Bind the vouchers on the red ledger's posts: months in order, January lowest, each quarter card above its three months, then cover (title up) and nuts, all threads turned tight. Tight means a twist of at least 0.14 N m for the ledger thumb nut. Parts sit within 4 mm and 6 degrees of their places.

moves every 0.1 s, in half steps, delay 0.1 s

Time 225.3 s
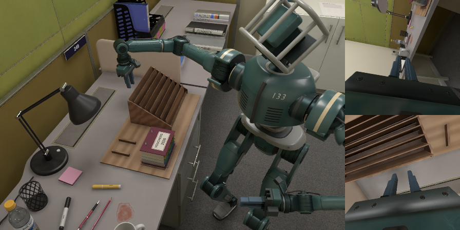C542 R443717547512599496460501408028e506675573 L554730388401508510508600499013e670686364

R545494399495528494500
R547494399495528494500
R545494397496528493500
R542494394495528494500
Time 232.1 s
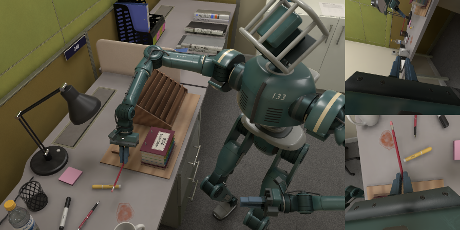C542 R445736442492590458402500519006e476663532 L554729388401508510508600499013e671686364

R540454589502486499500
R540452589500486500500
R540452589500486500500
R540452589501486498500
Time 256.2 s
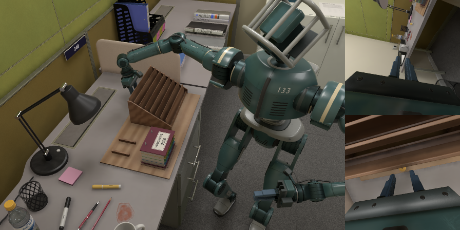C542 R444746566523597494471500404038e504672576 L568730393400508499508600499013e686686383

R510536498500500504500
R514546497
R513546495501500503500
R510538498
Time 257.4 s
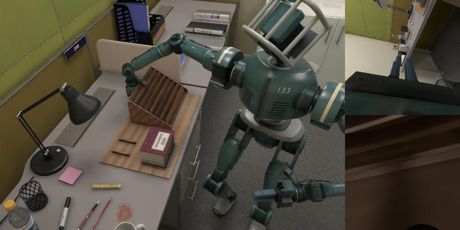C542 R448760565520598494471500404026e504673576 L568730393400508499508600499013e686686383

hold
hold
R497488501
R495474502
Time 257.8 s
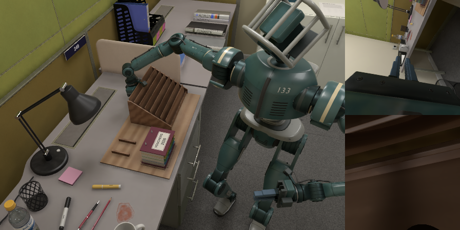C542 R448760565520598494471500404025e504673576 L568730393400508499508600499013e686686383

R490452504e510500507
R485430505499500497500e507500505
R485414505500500500500e508496508
R490404502501500503500
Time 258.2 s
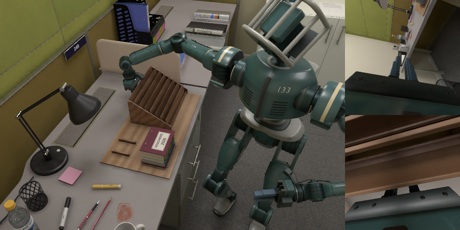C542 R445748566521598494471500404025e505672577 L568730393400508499508600499013e686686383

R495396502502500505500
R497394501503500508500
R500400494504500510500
R503410484502500510500
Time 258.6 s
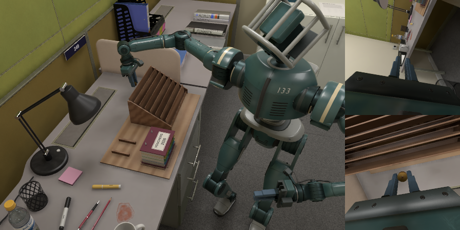C542 R444726566515599496471500404025e509670580 L568729393400508499508600499013e686686383

R507436462502500505500
R513468438e496502500
R517494414e490508492
R520510400
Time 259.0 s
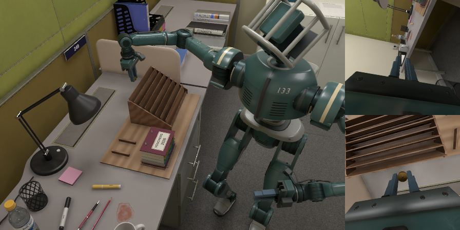C542 R446714556511599497471501404025e511669581 L568730393400508499508600499013e686686383

R523516395499500497500
R523518395497500497500
R521518394497500497500
R523518395497500497500
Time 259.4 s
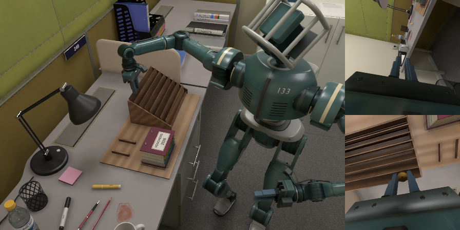C542 R451718534513599497471501404025e507669578 L568729393400508499508600499013e686686383

R523516395499500497500
R523516395499500497500
R521516398497500497500
R521516398497500497500
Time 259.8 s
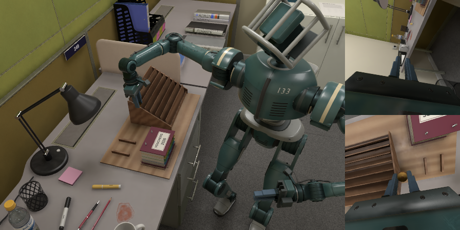C542 R456721511515599496471501404025e498669571 L568730393400508499508600499013e686686383

R521516398499500497500
R521516398499500497500
R520516402499500497500e457500438
R521516403499500497500e458498435
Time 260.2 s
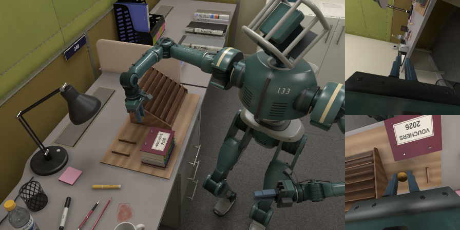C542 R460725489517598496471501404025e488669560 L568730393400508499508600499013e686686383

R521516405499500497500e462498432
R518514410e468500432 Le499498497
R512510429498500499500e476500444
R509506454498500499500
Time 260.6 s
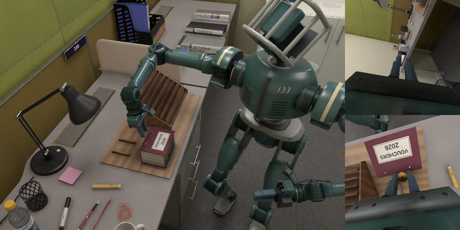C542 R465728470519598496471501404025e479669545 L568730393400508499508600500013e686685382

R505502478
hold
R500500500
hold
R500502500
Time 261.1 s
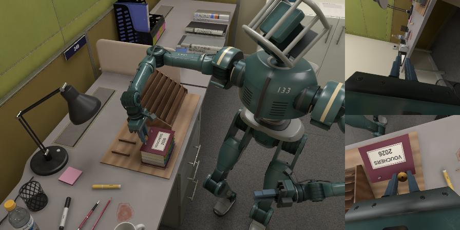C542 R465729466519598495471501404025e477669540 L568729393400508499508600499013e686685382

R500510500
R500520500
R500522500
R500518500
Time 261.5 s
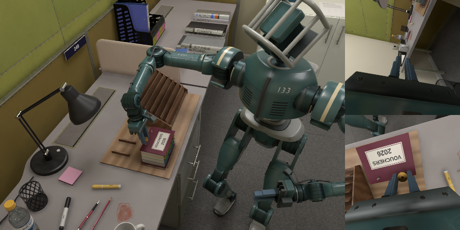C542 R465732466519598495471501404025e477670540 L568730393400508499508600499013e686685382

hold
R500502500
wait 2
R500502500
R500506500
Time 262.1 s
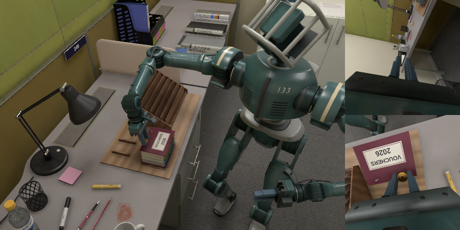C542 R465734466519598495471501404025e477670539 L568730393400508499508600499013e686685382

R500510500
R500510500
R500510500
R500510500
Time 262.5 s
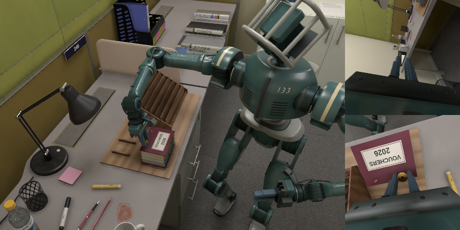C542 R465736466519598495471501404025e477671539 L568730393400508499508600499013e686685382

hold
R500504500
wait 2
R500502500500500500510
R500500500499494502500
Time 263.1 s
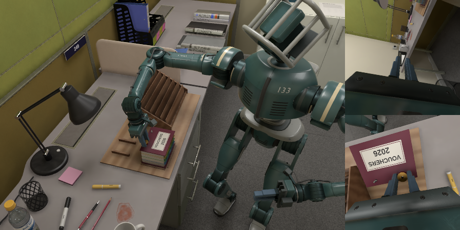C542 R465736466519598495471501404025e477671539 L568730393400508499508600499013e686685382

R500498500497458512500
R499498502494418524500
R499500502497398527500
R497500501501402524465e497492497
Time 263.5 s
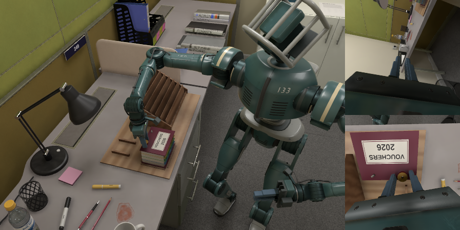C542 R465736466512599497502497400035e477671539 L568730393400508499508600499013e686685382

R498500499502438516500
hold
R500500500500498500500
hold
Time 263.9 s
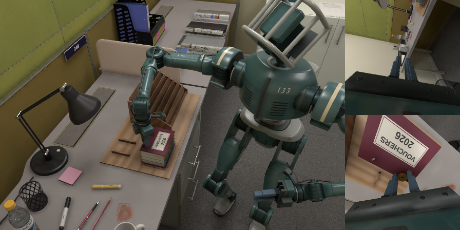C542 R465736466500600501548501412025e477670539 L568730393400508499508600499013e686686382

hold
R500500500500524500500
R500500500500552500500
R500500500500582500500
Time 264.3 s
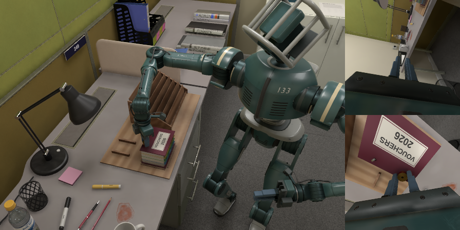C542 R465736466500600501542501409025e477670539 L568729393400508499508600499013e686686382

R500500500500602500500
R500500500500608500500
R500500500500612500500
R500500500500612500500e499496502
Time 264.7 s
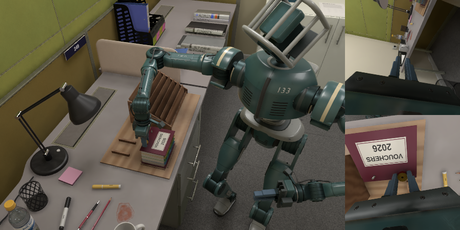C542 R465736466500600501474501403025e477671539 L568730393400508499508600499013e686686382

R500500500500614500500
R500500500500614500500
R500500500500612500500
R500500500500612500500
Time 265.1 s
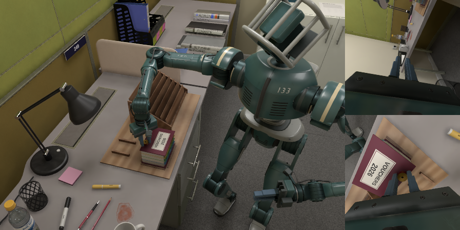C542 R465736466500600501411501454025e477671538 L568730393400508499508600499013e686686382

R502500501500612500500e499494502
R502500501500612500500
R502500501500612500500
R502500501500614500500
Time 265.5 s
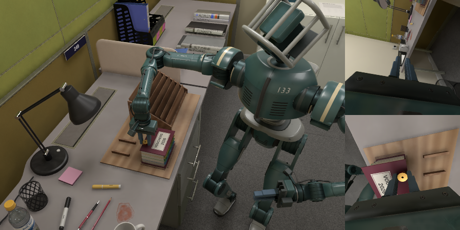C542 R465736466500600501406500534025e477671539 L568729393400508499508600499013e686685382

R502500501500612500500
R502500501500612500500
R502500501500614500500
R502500501500612500500e499494502
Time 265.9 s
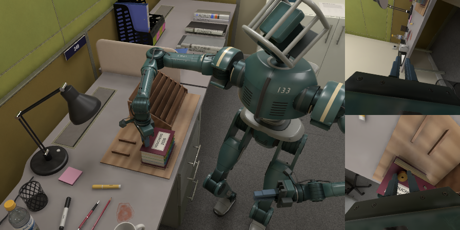C542 R465736466500600501462500592025e477671539 L568730393400508499508600499013e686686382

R502500501500612500500
R502500501500612500500
R502500501500612500500
R502500501500612500500
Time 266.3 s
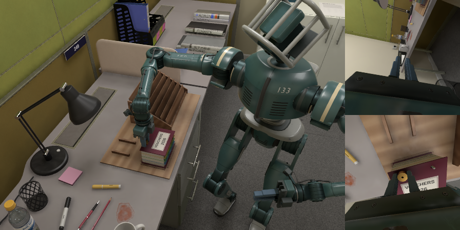C542 R465736466500600501543499590025e477671539 L568730393400508499508600499013e686685382

R502500501500608500500
R502500501500590500500
R500500500500566500500e499494502
R500500500500538500500
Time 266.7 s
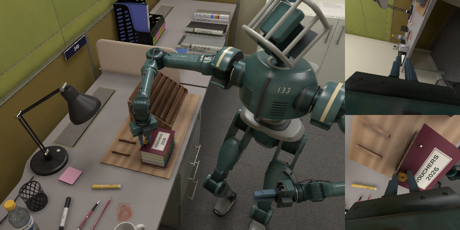C542 R465736466500600501593500536025e477672539 L568730393400508499508600499013e686685382

hold
hold
hold
R500500500500482500510
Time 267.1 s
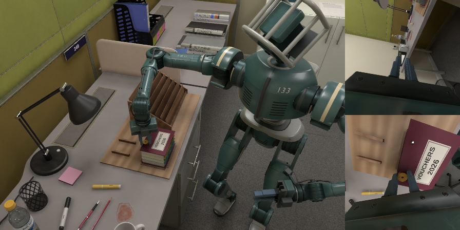C542 R465736466500600501598500520025e477671539 L568730393400508499508600499013e686686382

R500500500500460500508
R500500500500430500500
R500500500500404500500
R500500500500390500500
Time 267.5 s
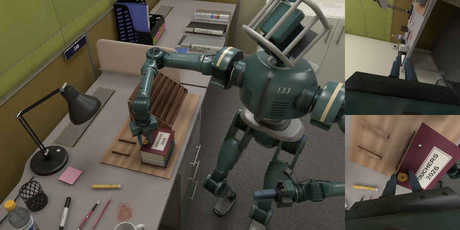C542 R465736466500600501588499547033e477671539 L568729393400508499508600499013e686686382

R500500500500388500500
R500500500500390500500e499494502
R500500500500390500500
R500500500500388500500
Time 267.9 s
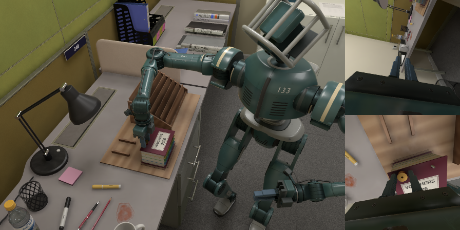C542 R465737466500600501526499597033e477671539 L568730393400508499508600499013e686686382

R500500500500386500500
R500500500500388500500
R500500500500390500500
R500500500500388500500e498492499
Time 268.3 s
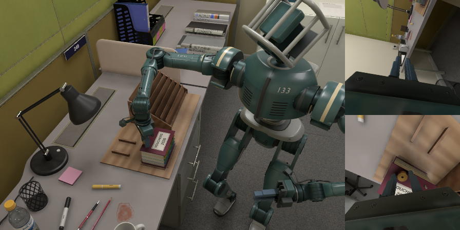C542 R465736466500600500447500585033e477671539 L568729393400508499508600499013e686686382

R500500500500388500500
R500500500500386500500
R500502500502388501500
R500500500499388502500
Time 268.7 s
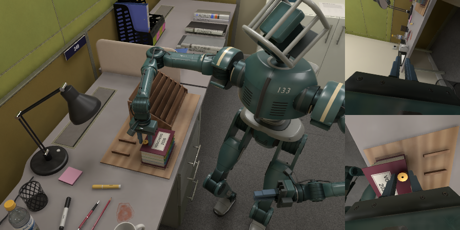C542 R465737466501600500401501517033e477671539 L568729393400508499508600499013e686686382

R500500500500388500500
R500500500500388500500
R500500500500388500500e498492499
R500500500500388500500
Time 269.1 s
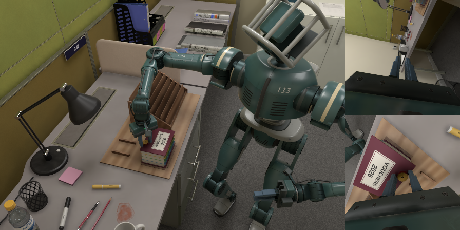C542 R465737466501600501421501439033e477671539 L568730393400508499508600499013e686686382

R500498500500388500500
R500500500500388500500
R500500500499390502500
R500500500500388500500
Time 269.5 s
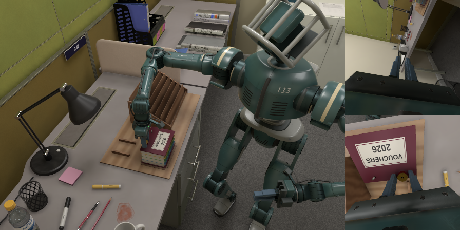C542 R465736466501600501491501400033e477671539 L568730393400508499508600499013e686686382

R500500500500388500500
R500500500500388500500e498494499
R500500500500392500500
R500500500500418500500
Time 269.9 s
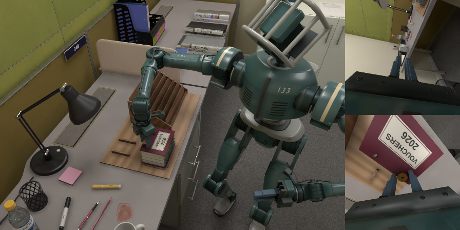C542 R465737466500600501568500427033e477671539 L568730393400508499508600499013e686686382

R500500500500448500467
R500500500500490500500
R500500500500528500500
R500500500500568500500
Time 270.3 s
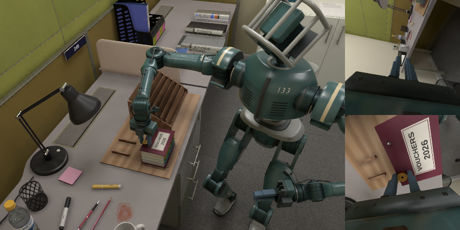C542 R465736466500600501591500458026e477671538 L568729393400508499508600499013e686686382

R500500500500598500500
R500500500500610500500
R500500500500612500500e499496502
R500500500500612500500
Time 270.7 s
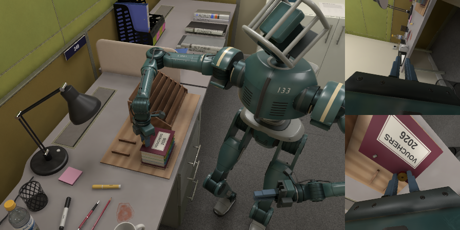C542 R465736466500600501548501412025e477671539 L568730393400508499508600499013e686686382

R500500500500612500500
R500502500500612500500
R500502500500612500500
R500502500500612500500e499494502
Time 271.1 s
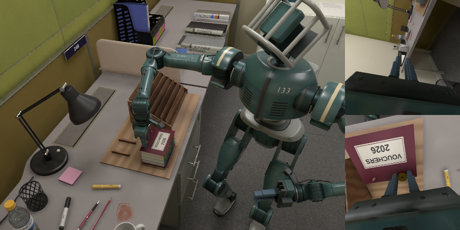C542 R465737466500600501468501405025e477671539 L568729393400508499508600499013e686686382

R500502500500612500500
R500502500500612500500
R500502500500614500500
R500502500500614500500
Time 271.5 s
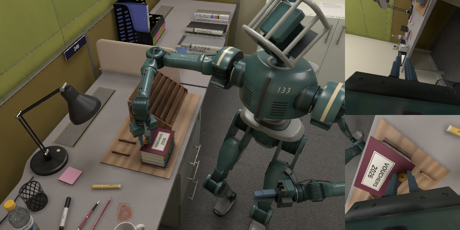C542 R465737466501600501409501459025e477671539 L568730393400508499508600499013e686685382

R500502500500612500500
R500502500500612500500
R500502500500612500500e499496502
R500502500500612500500
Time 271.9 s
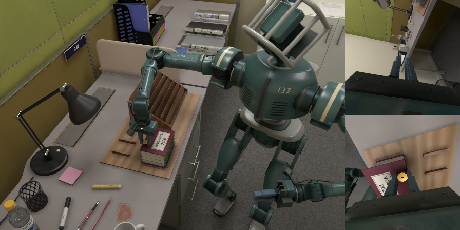C542 R465737466500600501408500540025e477672539 L568730393400508499508600499013e686685382

R500502500500614500500
R500502500500612500500
R500502500500610500500
R500502500500612500500e499494502
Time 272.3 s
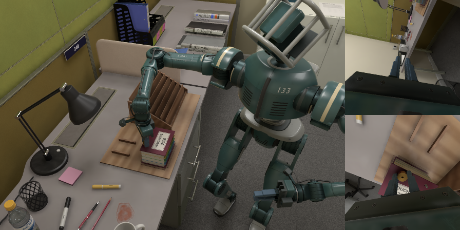C542 R465737466500600501468500595025e477671539 L568729393400508499508600499013e686686382

R500502500500612500500
R500502500500612500500
R500502500500612500500
R500502500500612500500
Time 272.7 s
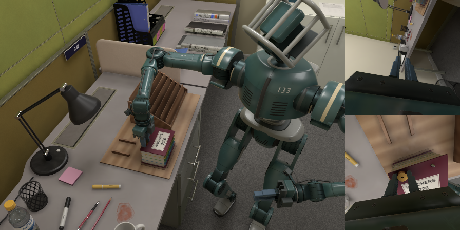C542 R465737466500600501548499588025e477671539 L568729393400508499508600499013e686685382

R500502500500608500500
R500502500500584500500
R500502500500554500500
R500502500500526500500
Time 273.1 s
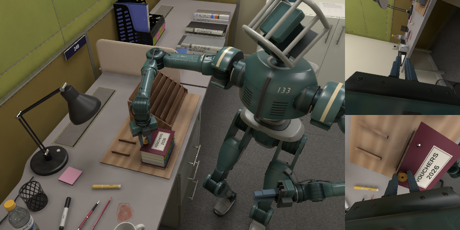C542 R465737466500600501595500532025e477672539 L568730393400508499508600499013e686685382

R500502500500510500500
hold
hold
R500502500500482500510e499492502
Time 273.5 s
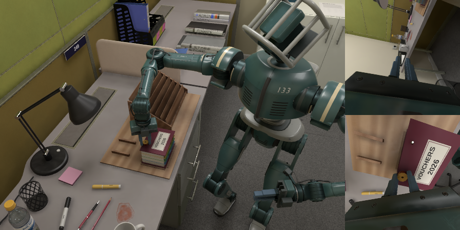C542 R465737466500600501598500520025e477672539 L568730393400508499508600499013e686685382

R500502500500460500508
R500500500500428500500
R500500500500402500500
R500500500500390500500
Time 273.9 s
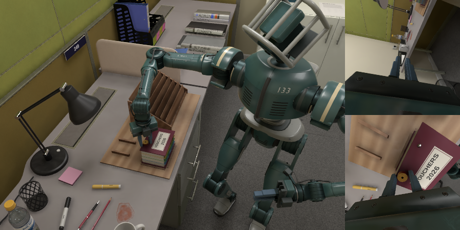C542 R465737466500600501588499547033e477671539 L568730393400508499508600499013e686686382

R500500500500388500500
R500498500500390500500
R500500500500390500500e499494502
R500500500500388500500
